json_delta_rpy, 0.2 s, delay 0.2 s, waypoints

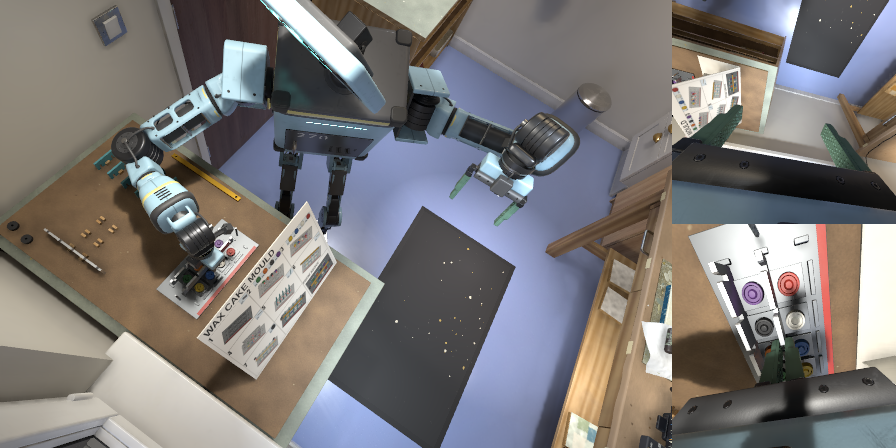R 467 -327 902, 1 0 -100, 54 84 0, 6. L 402 325 1279, 29 -17 -94, 51 86 0, 110. Base. Camera 783 -131 1974, -40 16 -90, -1 98 18

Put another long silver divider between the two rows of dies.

{"right": {"position": {"x": -1.8, "y": 1.2, "z": -2.0}, "rotation": {"roll": -0.2, "pitch": -0.4, "yaw": 0.1}, "grip": 0.00}, "left": {"position": {"x": 0.0, "y": -0.2, "z": -0.5}, "rotation": {"roll": -0.1, "pitch": -0.4, "yaw": 0.0}}, "base": {"forward": -0.2, "left": -0.2, "turn_left": 0.0}}
